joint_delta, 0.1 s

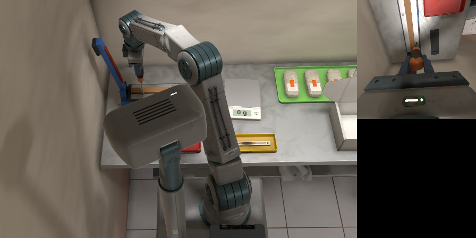R joints -16 33 21 84 -12 63 -51, 550 290 1100, 2 2 -100, -100 0 -2, 31. Torso joints 588. Base. Camera -448 110 2315, 54 2 -84, 0 -100 -3

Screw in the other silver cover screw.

R450502426496542496784491
